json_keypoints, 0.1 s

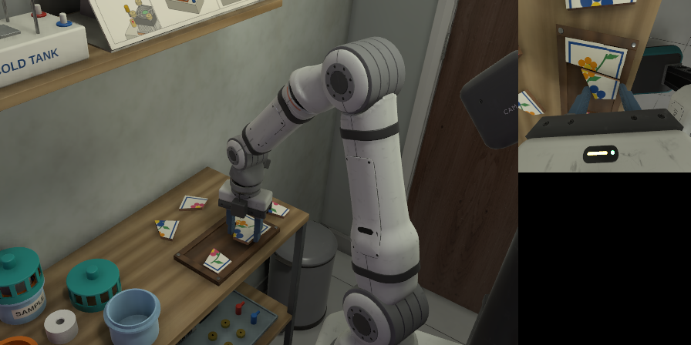R 404 -196 857, 0 -1 -100, -100 -1 0, 53. Camera 61 656 1643, 29 -78 -56, -93 -37 5
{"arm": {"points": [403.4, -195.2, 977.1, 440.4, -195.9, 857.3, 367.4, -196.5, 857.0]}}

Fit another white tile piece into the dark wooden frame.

{"arm": {"points": [403.5, -195.3, 975.4, 434.7, -195.0, 855.5, 373.1, -195.5, 855.3]}}
